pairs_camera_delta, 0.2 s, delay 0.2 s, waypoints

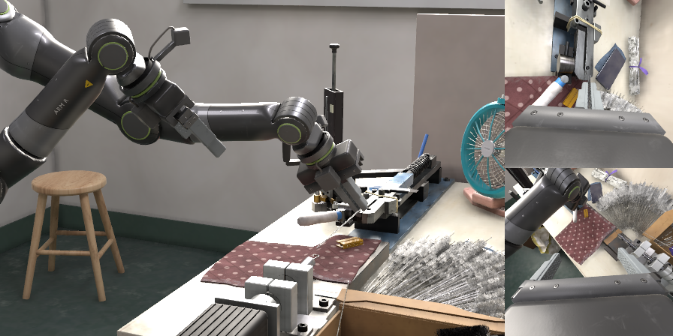R -82 -47 1324, 59 62 52, 47 27 -84, 110. L 195 66 1542, 58 71 39, 78 -37 -50, 4. Camera 549, -1 -97 -24

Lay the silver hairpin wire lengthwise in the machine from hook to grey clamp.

R: position x=-1 y=-1 z=+0 rotation rx=+0.0 ry=+0.0 rz=-0.1 | L: position x=-1 y=+9 z=+2 grip=-4
